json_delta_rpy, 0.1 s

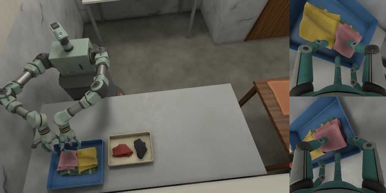R 674 -112 938, 54 4 -84, -72 -50 -48, 56, tips 0 -37 146, 31 18 147, -31 18 147. L 674 0 936, 53 -4 -84, 72 -50 48, 57, tips 0 37 147, 32 -18 146, -31 -18 147. Base. Camera 945 511 2029, -48 -1 -88, 9 99 -5

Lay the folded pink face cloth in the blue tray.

{"right": {"position": {"x": -2.2, "y": 2.4, "z": 9.4}, "rotation": {"roll": -0.2, "pitch": 0.9, "yaw": -0.2}}, "left": {"position": {"x": -3.1, "y": 7.9, "z": 9.5}, "rotation": {"roll": 0.3, "pitch": 0.9, "yaw": 0.1}, "grip": 0.41}}
